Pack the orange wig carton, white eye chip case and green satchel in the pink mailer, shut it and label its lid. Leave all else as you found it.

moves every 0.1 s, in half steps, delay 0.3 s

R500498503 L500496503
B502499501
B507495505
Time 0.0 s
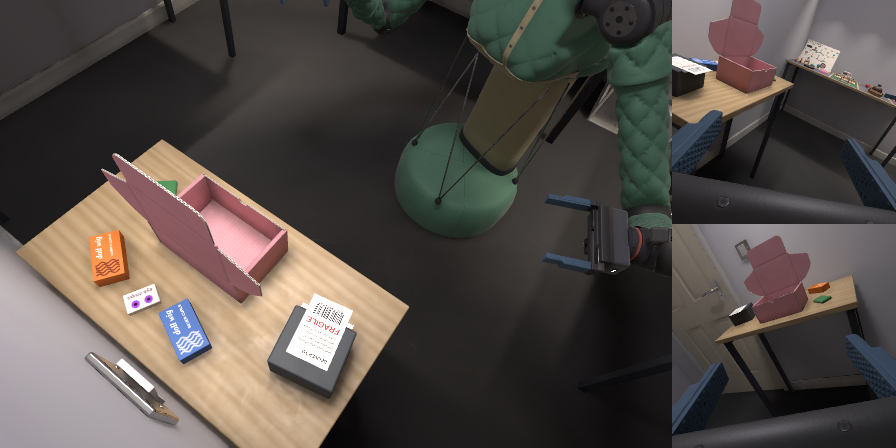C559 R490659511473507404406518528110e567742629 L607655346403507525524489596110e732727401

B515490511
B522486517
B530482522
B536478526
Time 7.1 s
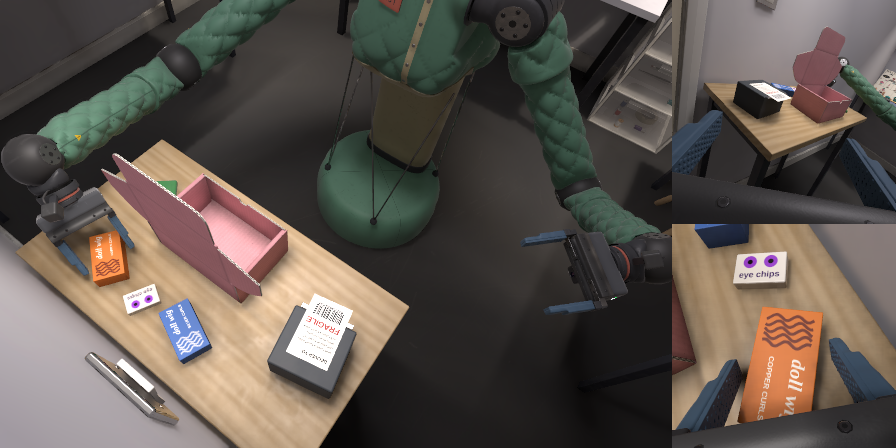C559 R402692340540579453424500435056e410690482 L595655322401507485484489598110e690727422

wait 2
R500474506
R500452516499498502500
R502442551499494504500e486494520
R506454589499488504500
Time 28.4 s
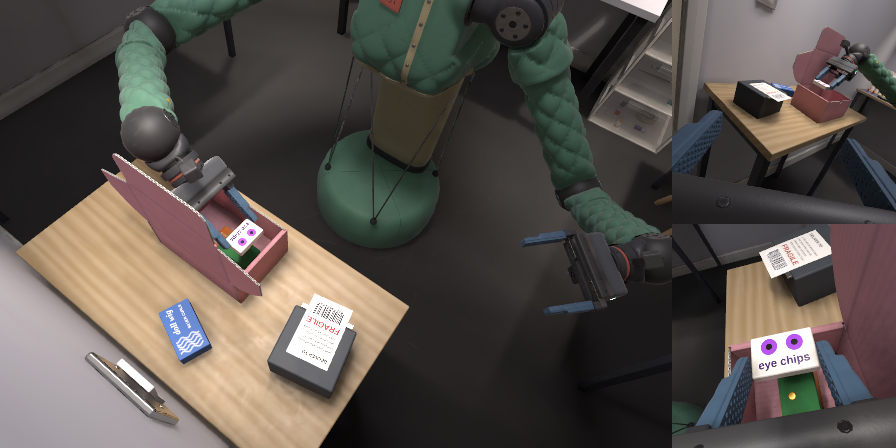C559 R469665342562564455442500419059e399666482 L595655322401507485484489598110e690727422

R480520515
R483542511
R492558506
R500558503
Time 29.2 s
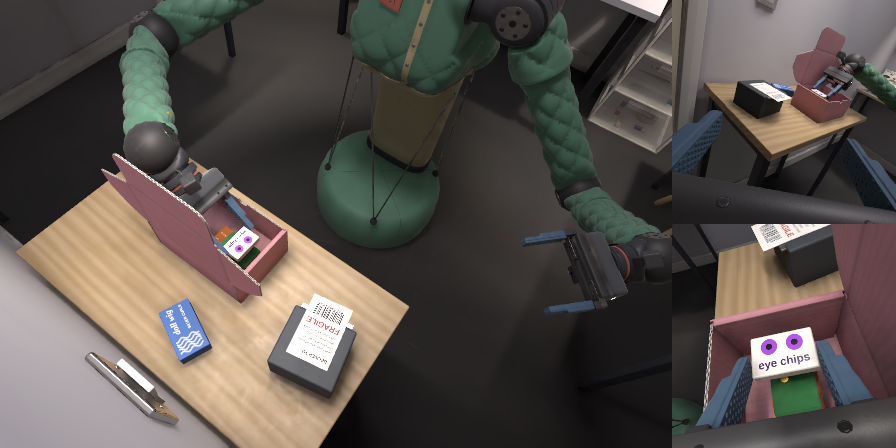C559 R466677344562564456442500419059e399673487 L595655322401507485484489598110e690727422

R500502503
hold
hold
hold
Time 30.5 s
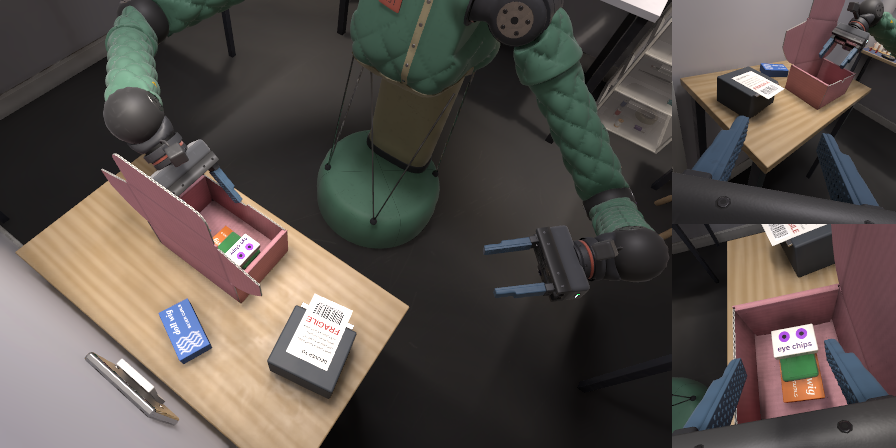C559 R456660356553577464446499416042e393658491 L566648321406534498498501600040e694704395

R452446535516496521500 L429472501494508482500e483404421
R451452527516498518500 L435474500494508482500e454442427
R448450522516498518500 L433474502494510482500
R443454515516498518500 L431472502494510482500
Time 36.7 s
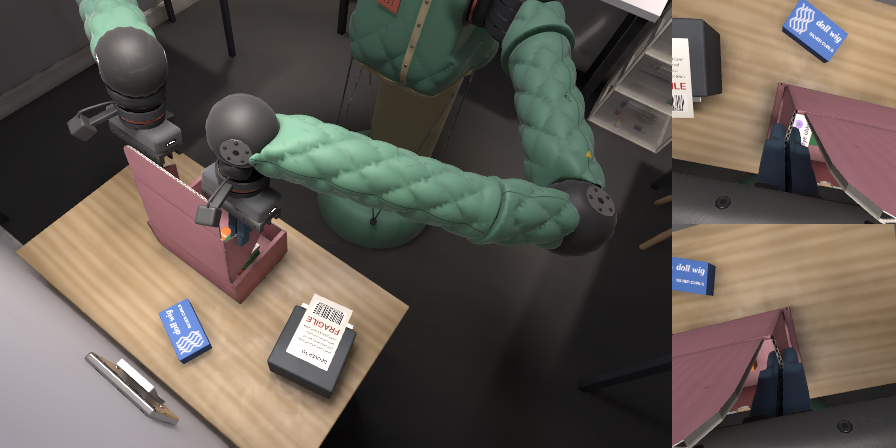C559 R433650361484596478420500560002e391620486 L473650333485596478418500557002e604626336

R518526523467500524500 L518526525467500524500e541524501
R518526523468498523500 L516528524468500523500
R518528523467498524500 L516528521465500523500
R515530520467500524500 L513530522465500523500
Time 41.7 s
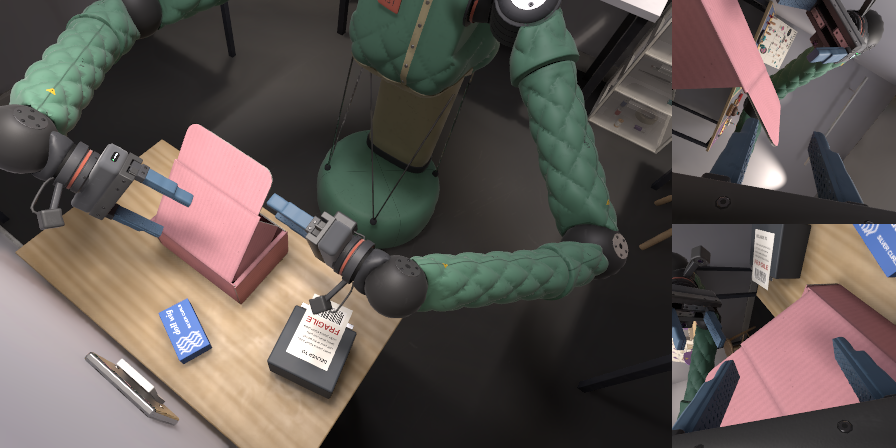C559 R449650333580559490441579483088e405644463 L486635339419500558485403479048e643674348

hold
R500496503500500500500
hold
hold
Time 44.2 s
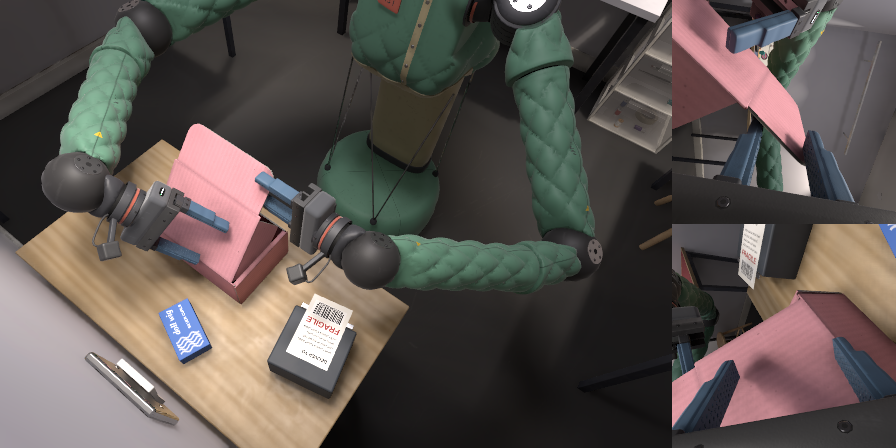C559 R458662335579559488440575474088e404651467 L478640352419500558514403519038e636686352

R502498504 L507520514457500529500
R502498504499500502500 L508526512460500529490
L505532509460500529500
L500538506459500531493
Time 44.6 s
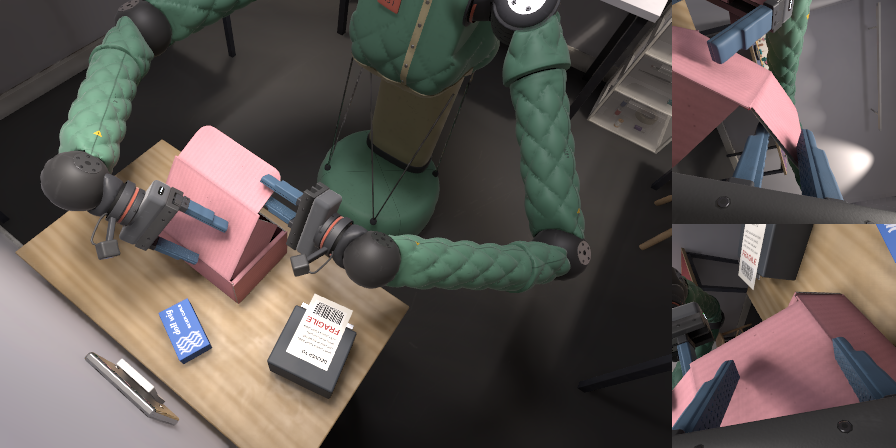C559 R458662335579559487439575473088e404652467 L480644354419500558532416545025e636692355

L497540500459500531500
R502498504 L494538498460500529500
R502498504499500502500 L493528496465498523500
L494520498472500518500
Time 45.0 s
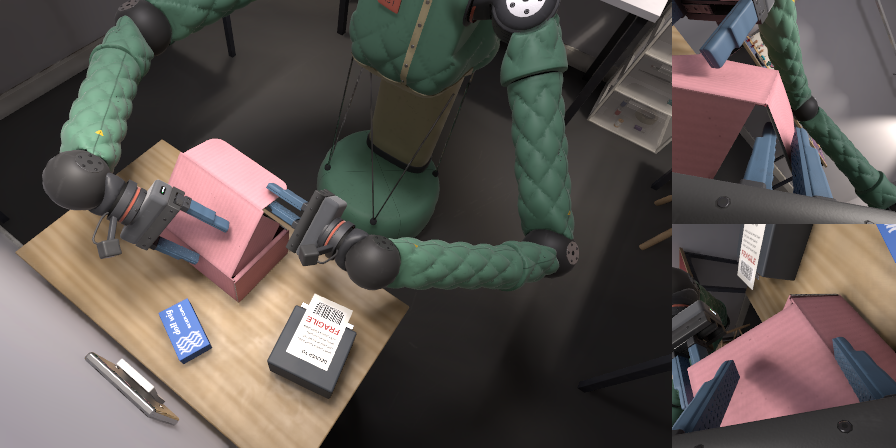C559 R458662336579560487439574473088e403651467 L480651354419500558545437563014e634701360

L497508500483500511500
L499502502495500503506
L500494503509498492500
L502488504523500482500
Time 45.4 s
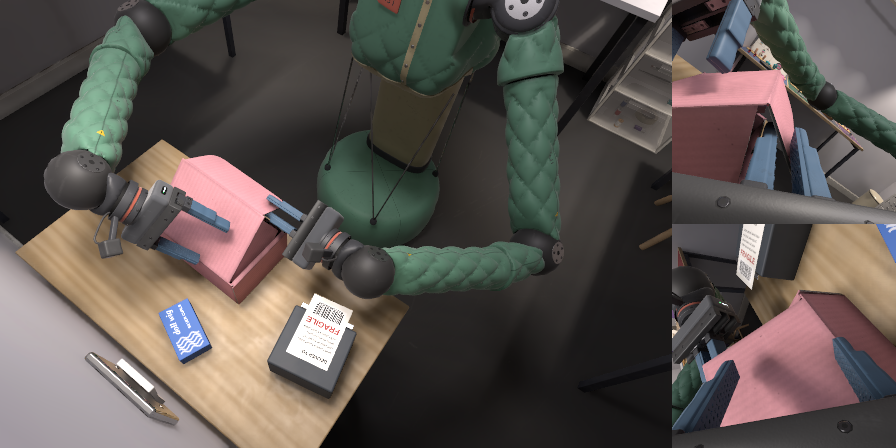C559 R458662336578561486438574473088e403651468 L479657353419500558553459574013e632706363

L504480508533500476500
L504478508541500469514
L504480508545498468500
L504480508545500468500
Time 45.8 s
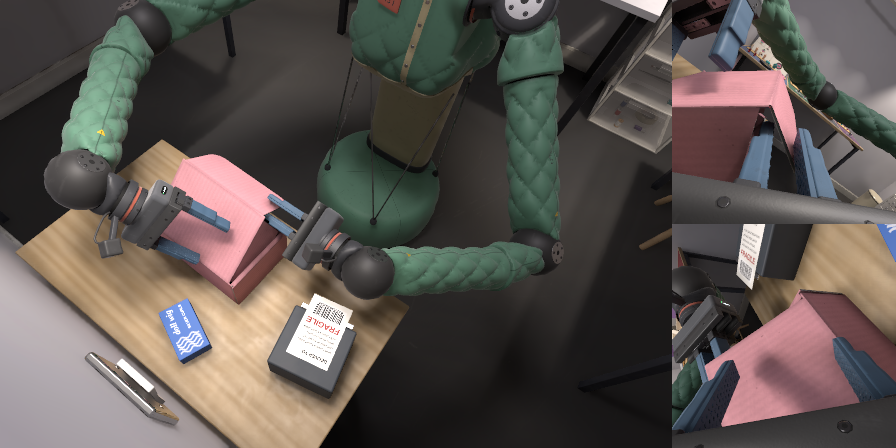C559 R458662336578561486438574472088e403651468 L480655354419500558549445568020e634703362

L502480507545500468500
L500482503545500468500
L500482503545500468500
L500484503544500469500
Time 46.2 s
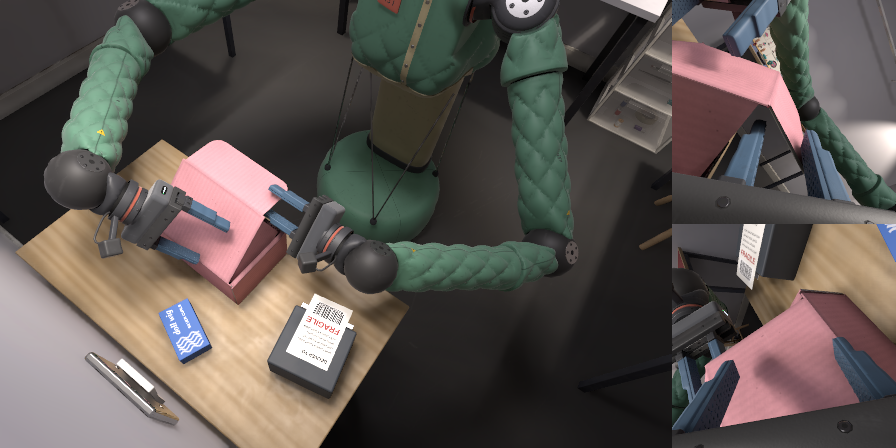C559 R458662336578561486438574473088e403651468 L480652355419500558535420548034e638696358

L500484503536500473500
L500488503528500479500
L499492504515500489500
hold
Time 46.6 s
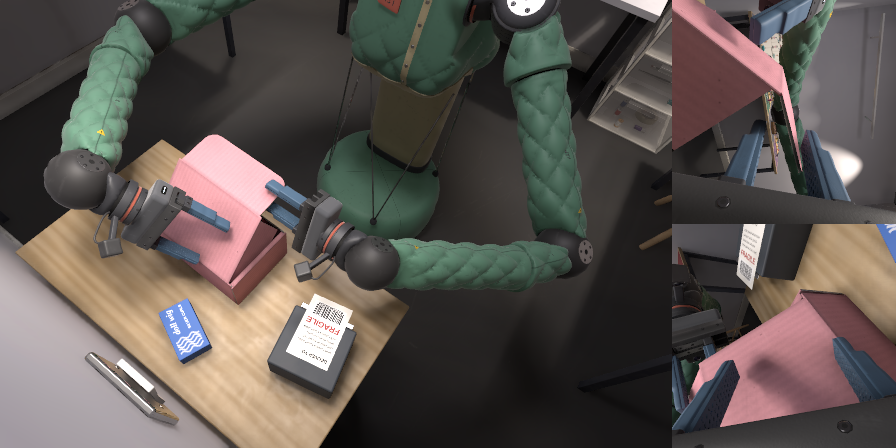C559 R458662336578561486438574472088e403651468 L480649355418499558515403520034e640690355

hold
L500496503500500500500
hold
L512496495
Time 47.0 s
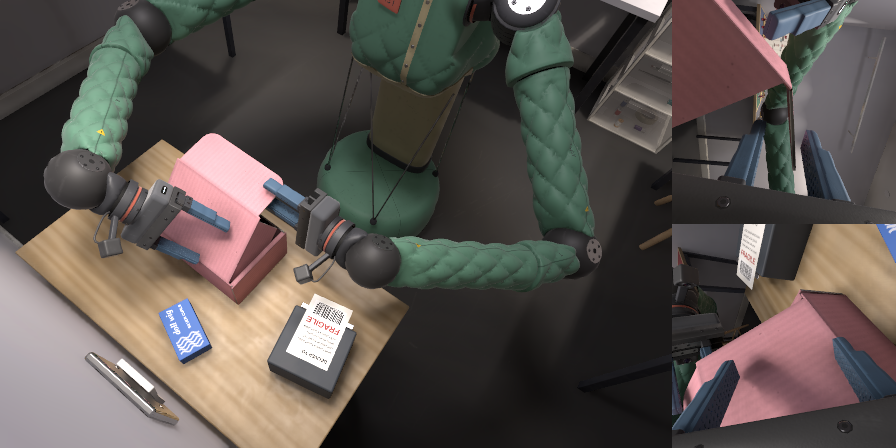C559 R458662336578561486438574472088e403651468 L480648355418500558508401510034e641688354

L532498480
L552496466492500501500
L564494457478502505500
L556486464461504506466
L535478477446504512500
L507466498436502514500
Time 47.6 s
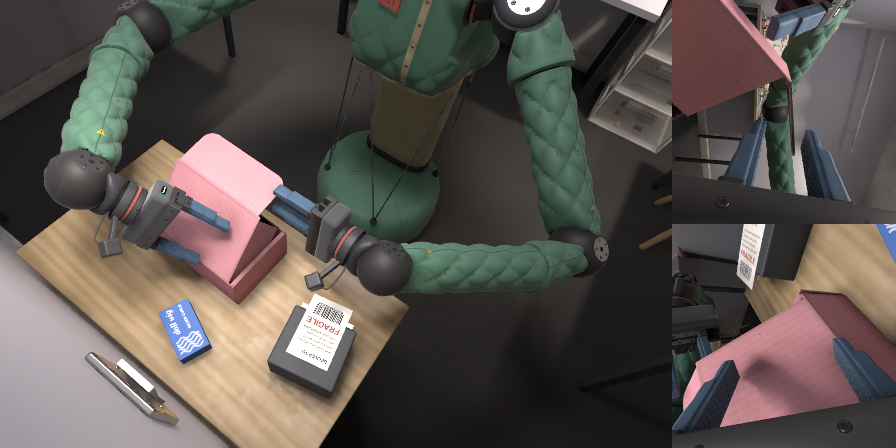C559 R458662336578561486438574472088e403651468 L490648348419503558509402517034e648686355

L484458516433500517500
L467452530434498520500
L453454544436498520500
L445460553435496518500
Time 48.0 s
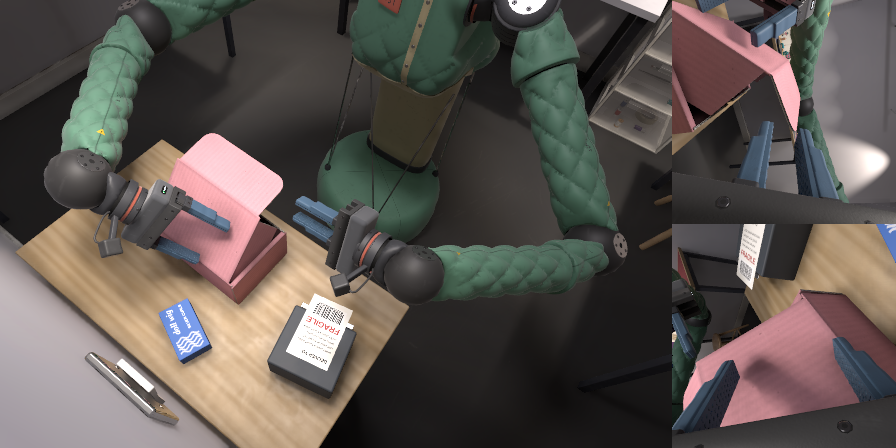C559 R458662336578561486438574472088e403651468 L493642346418519555518418555000e649679352

L444468557435494518500
L449480561434496520500
L457496561436496517500
L472510552443498515500
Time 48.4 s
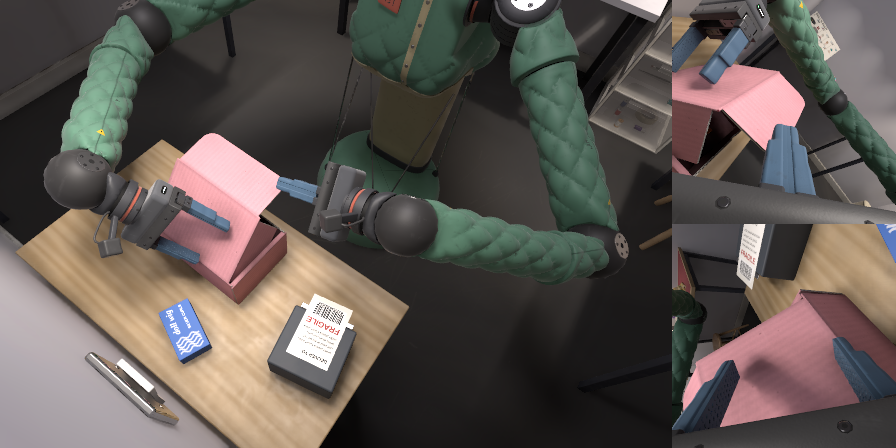C559 R458662336578561486438574472088e403651468 L484635354415529543525449583000e642673348

L485516540454500511500
L496514523472500505500
L498506512487500503500
L499500504
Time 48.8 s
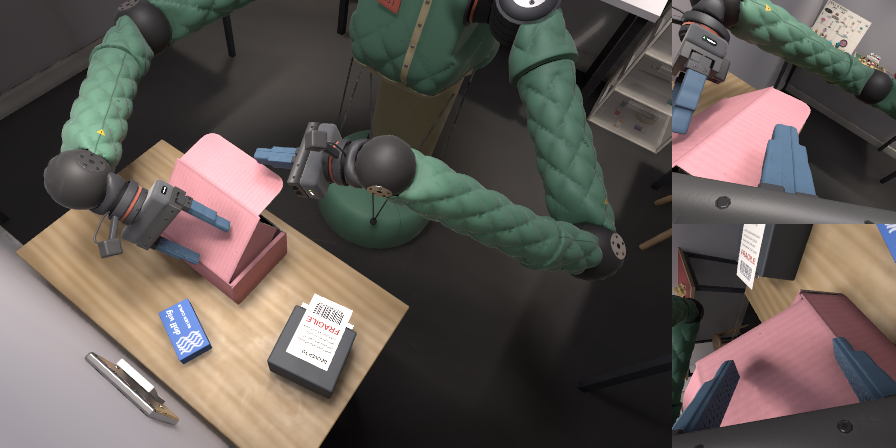C559 R458662336578561486438574472088e403651467 L476636366410534527527495596000e639671346

hold
hold
R497496503498502499500 L500518500500502500500
R494496500498504499500 L501538498500504500500
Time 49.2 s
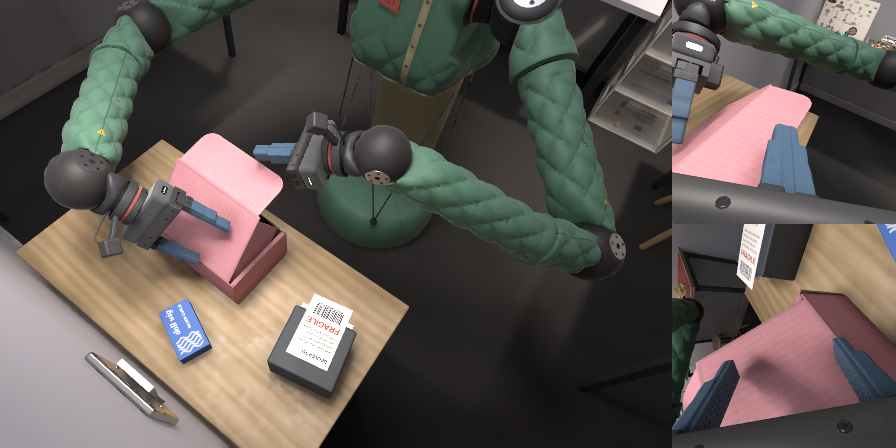C559 R458662336578561486438574472088e403651468 L476637367409534525527500596000e639671346

R494496500500504500500 L500548497
L497544497
R499496502501500498500 L494542495
R499496502503500497500 L491540492
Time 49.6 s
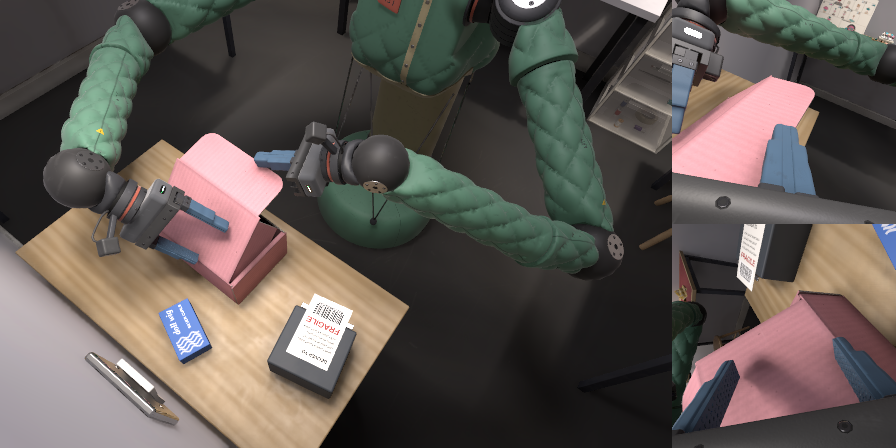C559 R457662335578560485438574474088e403652468 L476645366410534527529500596000e641675348

L487538487501500498500
L484534484
L483532480
L480532478
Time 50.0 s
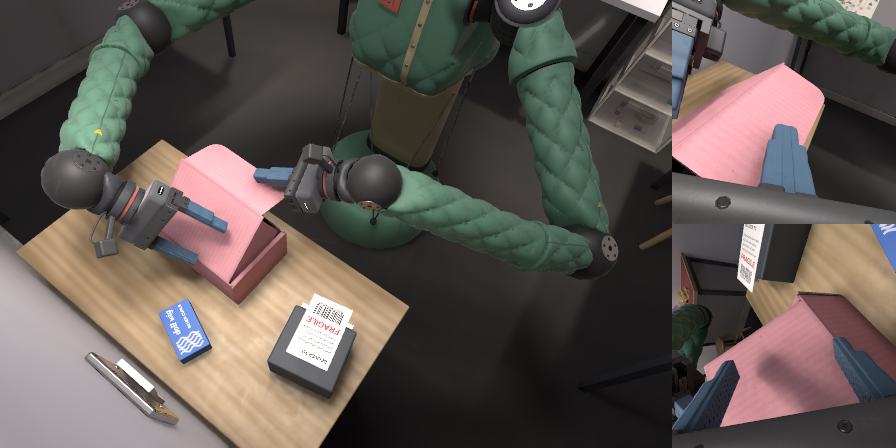C559 R457662335579559485439575475088e403652468 L474653364410534527529500596000e641679350

R503498505495500503500 L480530478
R504500508488500508500 L483532480
R508504512477500518500 L492536494e492516506
R510510516465500526500 L504536508
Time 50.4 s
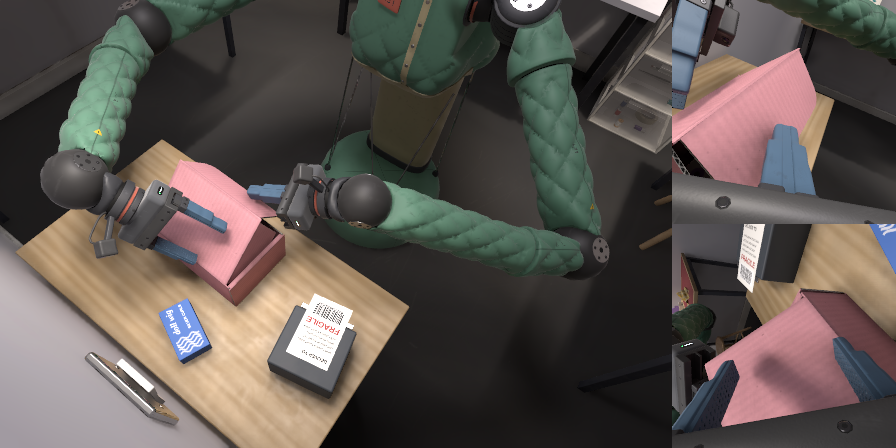C559 R457662335578560485438574474088e403651468 L471659359410534527529499596000e639682351

R513518522447500542500 L512534520
R513524524435500550500 L513526522
R510516519454500537500 L508512515
R505506509480500515500
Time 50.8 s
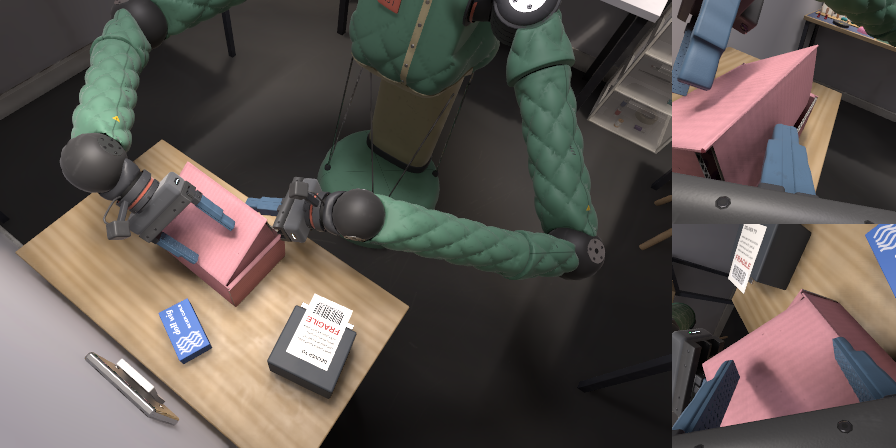C559 R459665338563569464424546455088e398652477 L472668360410534527529499596000e641685352

hold
hold
hold
L513490524
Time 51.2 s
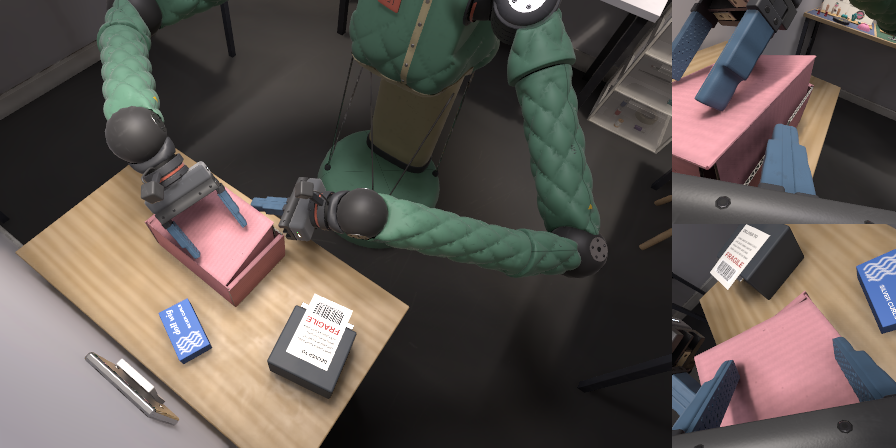C559 R460666339555569454419530449088e394653484 L472669361410534527529499596000e642686353

L528484542505496504500
L540482549517486514500
R500500503499500502500 L545484549530476523536
R502502504489500509500 L554488538542472528500
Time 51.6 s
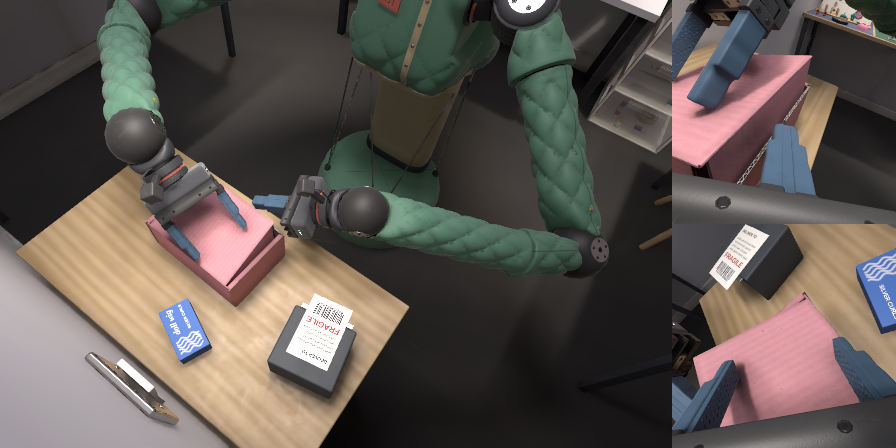C559 R460667339555569454419530449088e394653484 L476667366409532526527497596000e645685354

R503506505478500520500 L563490524549472528500
R504514508467502530500 L570494504552474522500
R504520508462502533500 L578498487556476518500
R504520508464500527500 L585500467558480512500e581526565
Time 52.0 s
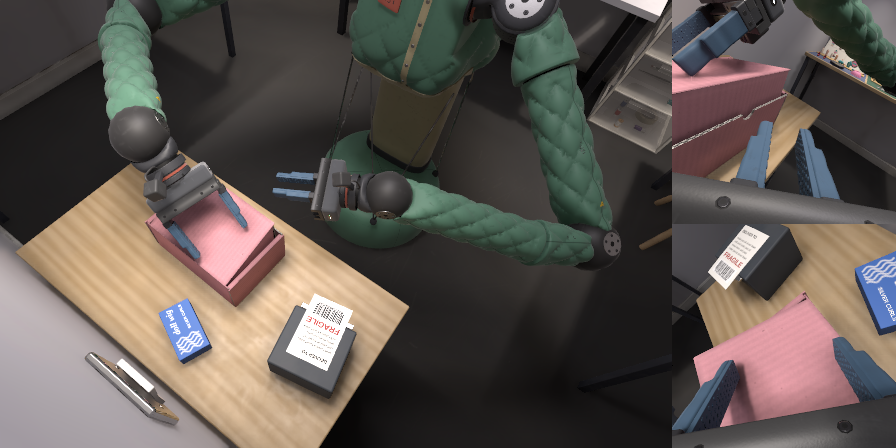C559 R461667340549569447417518447088e394653486 L488665372401509514511472595036e660694364

R502514507472500521500 L589506450560480509500e587504558
R502506504484500513500 L588508433559482505500e584484547
R500504503 L588512420560482500500e580470538
L584512409558484499500
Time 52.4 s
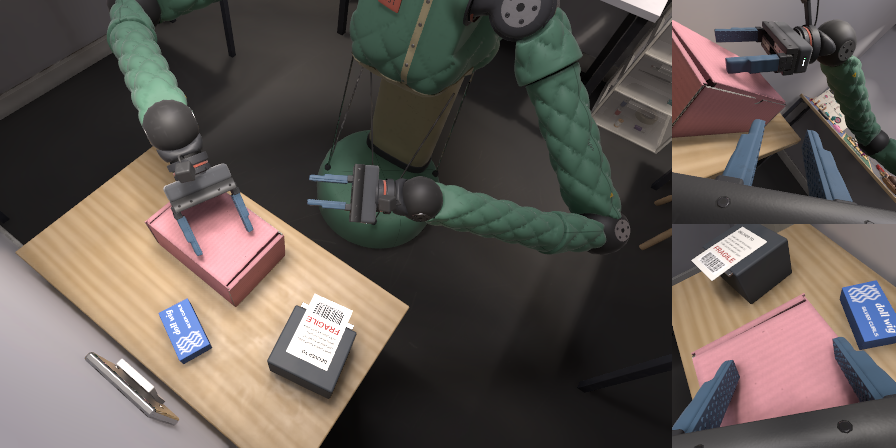C559 R461671341538564433416493446088e391655492 L503666366400499502502441581036e678700378

L578516404557484498500
L564518399554482498500
L552522392554482498500
L533526389553480505500
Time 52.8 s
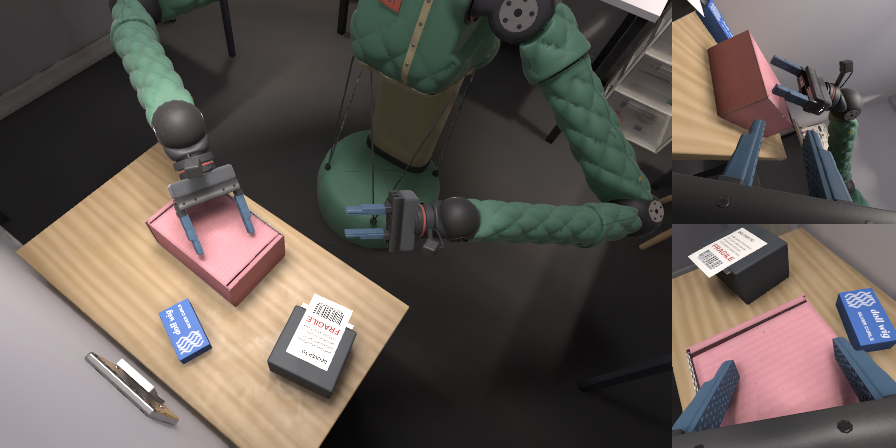C559 R462671341536563431416490446088e391656493 L520669348400501490494413549036e695691384

L512526392549480510500
L492524413540482515500
L481516442528486516500
L483510473515490510500
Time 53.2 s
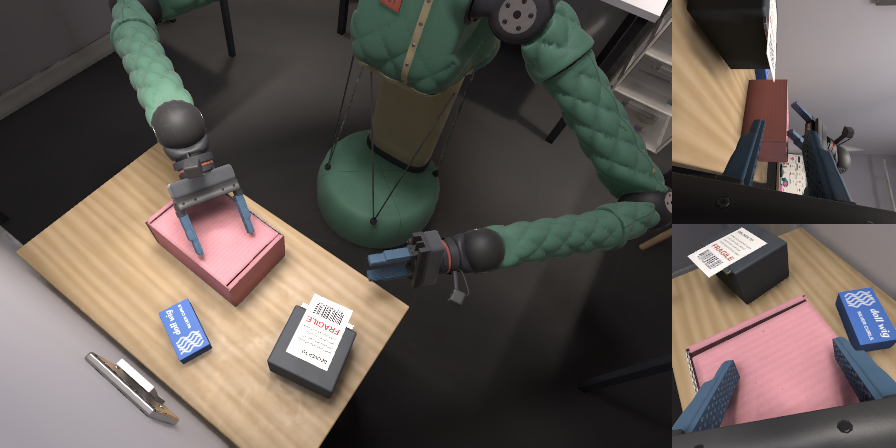C559 R462671341536563431416490446088e391656493 L528675325402504478493401513036e696691386

L491500492505496504500
L499496502
hold
hold
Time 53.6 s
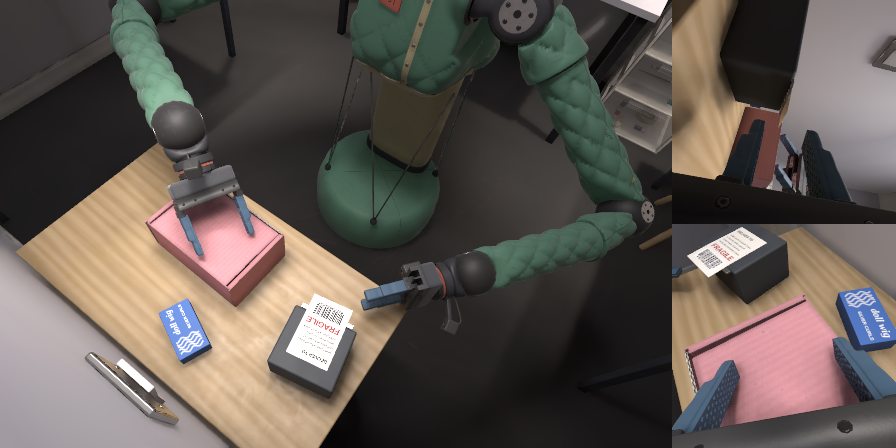C559 R462671341536563431416490446088e391656493 L525678317404500472500400499036e690699386

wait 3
R499500502
hold
hold
L481496497500498500500
L462494492
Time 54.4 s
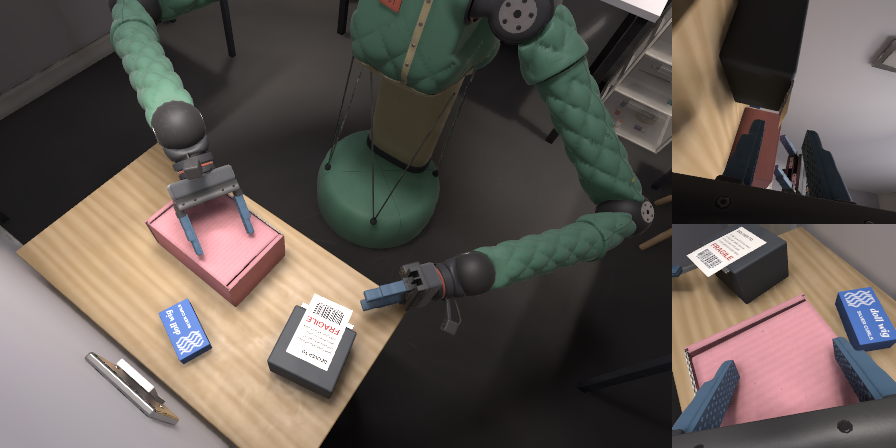C559 R461672341536563431416490446088e391656493 L525678317404500472500400500036e690698386

L449494489
L452496489498498499500
L460496492
L470496496
L483496499
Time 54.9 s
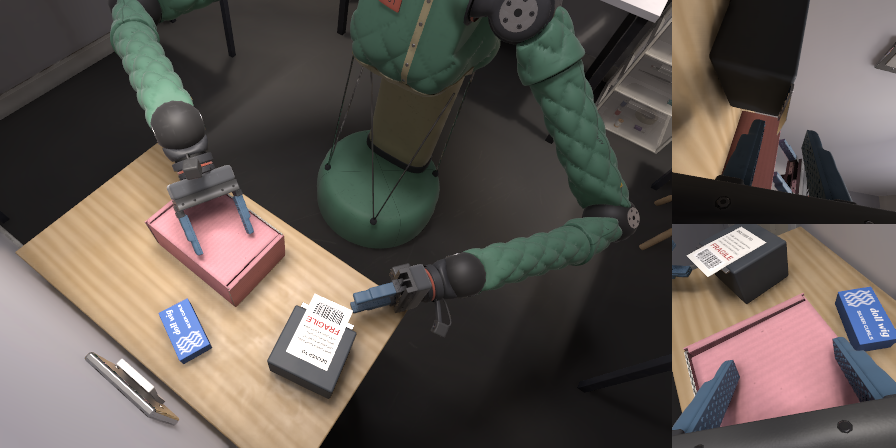C559 R461672341537563431416490446088e391656493 L518677314404500471500400500036e680706384

L494498500500500500464
hold
hold
hold
